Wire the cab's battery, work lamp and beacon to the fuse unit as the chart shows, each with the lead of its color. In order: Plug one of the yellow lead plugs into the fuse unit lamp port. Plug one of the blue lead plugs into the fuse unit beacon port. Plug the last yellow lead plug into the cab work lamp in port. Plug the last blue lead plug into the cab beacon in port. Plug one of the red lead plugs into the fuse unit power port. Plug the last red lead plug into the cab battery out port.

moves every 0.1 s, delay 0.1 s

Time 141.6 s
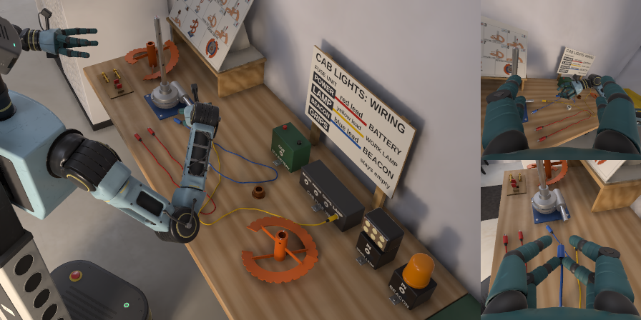C545 R472758554482564575596497526023t519480631i519520631m481509628r481491628e467759447 L396703568600507505507469405112t519566631i519434631m481434631r481566631e284748550

R551482475491525497500
R551484474493525498500
R550488471495525498500
R550492469497526498500
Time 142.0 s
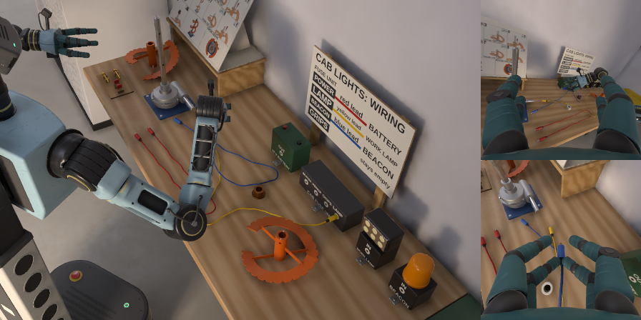C545 R489752547503571570600494501023t519480631i519520631m481509628r481491628e472755446 L396703568600507505507469405112t519566631i519434631m481434631r481566631e284748550

R548498467499526498500
R547504466501526497500
R546510465503526496500
R546514464505525495500
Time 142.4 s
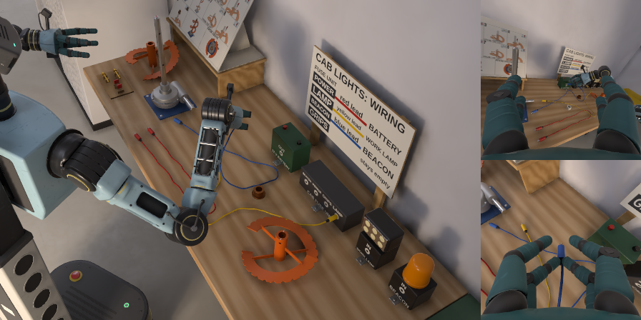C545 R505751537523572565596492474023t519480631i519520631m481509628r481491628e472754441 L396703568600507505507469405112t519566631i519434631m481434631r481566631e284748550

R545518463507525494500
R544520463508524493500
R541522463509523491500
R538524462509522489500
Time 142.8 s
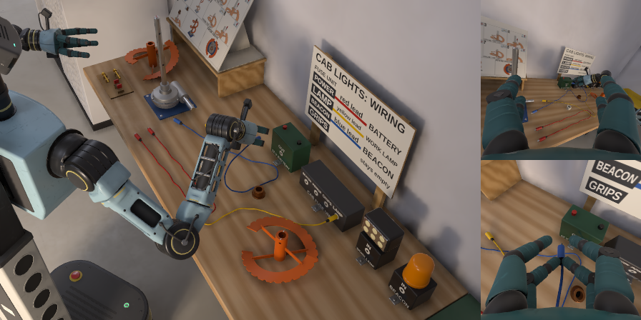C545 R519755527544566561586491449024t519480631i519520631m481509628r481491628e467758434 L396703568600507505507469405112t519566631i519434631m481434631r481566631e284748550

R534527457509521488500
R530530452510521487500e453520479
R525535446510520485500
R521537445510519484500
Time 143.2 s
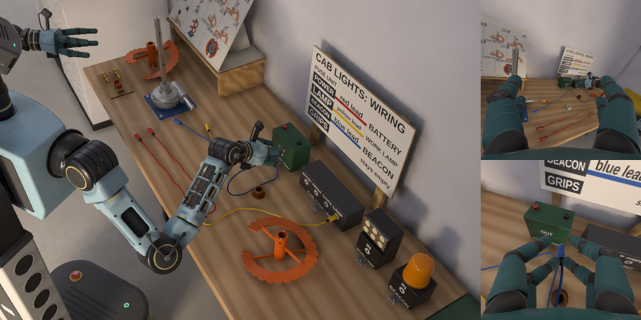C545 R532762515564554555570489430024t519480631i519520631m481509628r481491628e455764427 L396703568600507505507469405112t519566631i519434631m481434631r481566631e284748550

R519537454508517485500
R519535467506515486500
R519529486
R519522501502506494500
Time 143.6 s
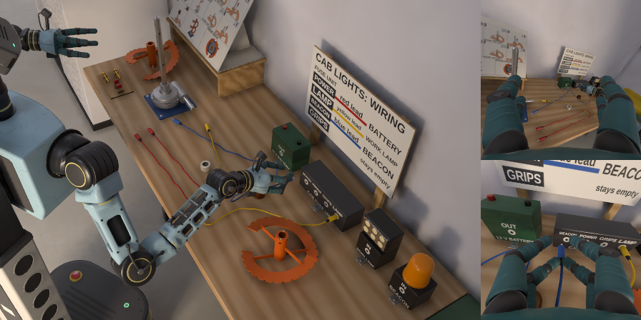C545 R539772500580537547554487417024t519480631i519520631m481509628r481491628e439769425 L396703568600507505507469405112t519566631i519434631m481434631r481566631e284748550

R513513506
R507507505
hold
hold
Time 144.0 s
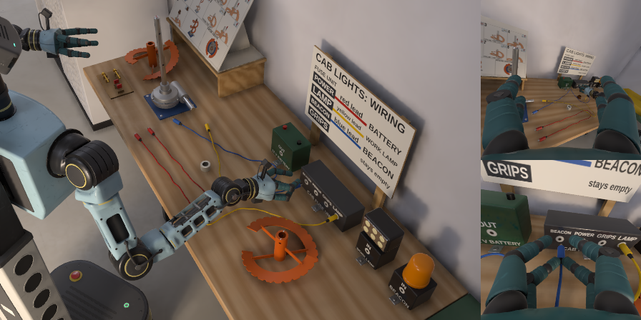C545 R544778501585532543549486414024t519480631i519520631m481509628r481491628e438772431 L396703568600507505507469405112t519566631i519434631m481434631r481566631e284748550

hold
hold
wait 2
R501499500501500499500
R502499502502499497500
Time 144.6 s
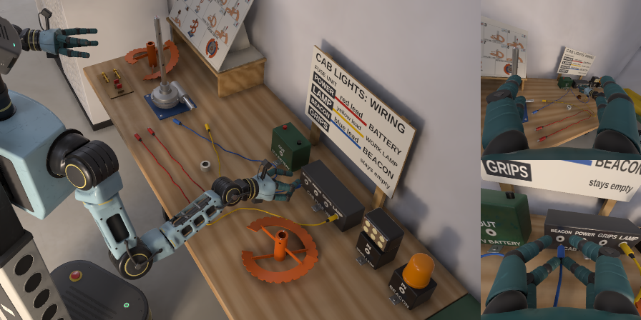C545 R544778501585532543549486414024t519480631i519520631m481509628r481491628e438772431 L396703568600507505507469405112t519566631i519434631m481434631r481566631e284748550

R503499503502499496500
R504499503
R503499502501500498500
hold
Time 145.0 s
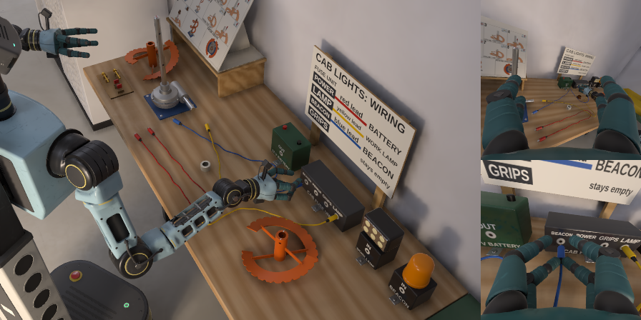C545 R546778502585528544549486414024t519480631i519520631m481509628r481491628e438772432 L396703568600507505507469405112t519566631i519434631m481434631r481566631e284748550

hold
hold
R501499500
R502499501
R503500502
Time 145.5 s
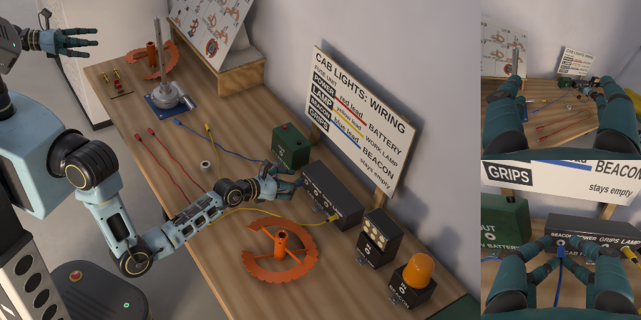C545 R546778502585528544549486414024t519480631i519520631m481509628r481491628e438772433 L396703568600507505507469405112t519566631i519434631m481434631r481566631e284748550

R503501501
R502501501
R501501500
R501501500
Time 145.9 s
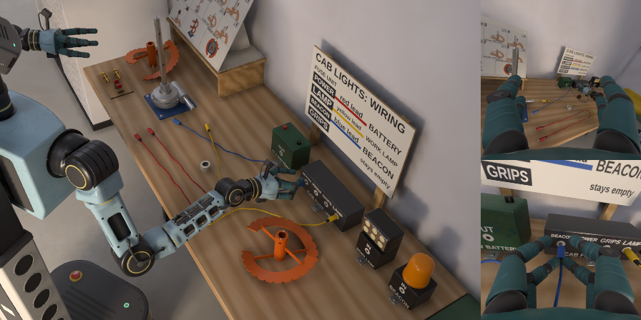C545 R547778503585528544549486414024t519480631i519520631m481509628r481491628e439772433 L396703568600507505507469405112t519566631i519434631m481434631r481566631e284748550

R501501500
R502501500
R502501501
R503500501
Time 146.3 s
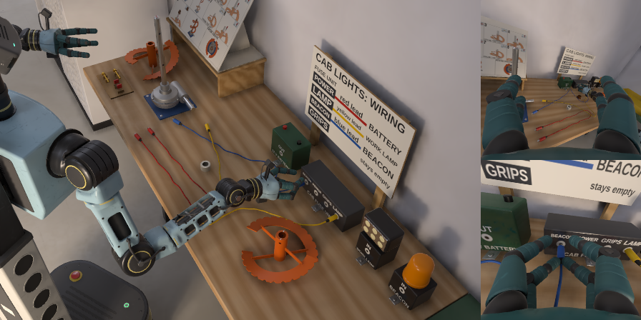C545 R548779503585528544549486414024t519480631i519520631m481509628r481492628e439772434 L396703568600507505507469405112t519566631i519434631m481434631r481566631e284748550

R504499502
R505499502
R506499503
R508499503
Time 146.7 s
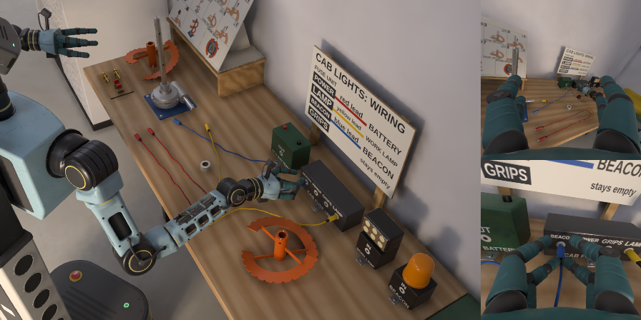C545 R548779503585528544549486414024t519480631i519520631m481509628r481492628e440772434 L396703568600507505507469405112t519566631i519434631m481434631r481566631e284748550

R509499504
R510499504
R510500505
hold
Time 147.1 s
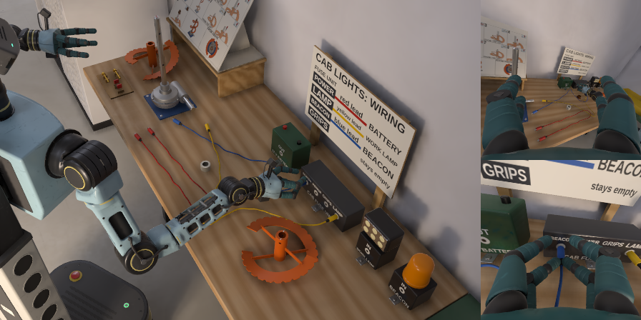C545 R549778504585528544549486414024t519480631i519520631m481509628r481492628e441772435 L396703568600507505507469405112t519566631i519434631m481434631r481566631e284748550

hold
R503500500
R500500499
R498500497e497500495
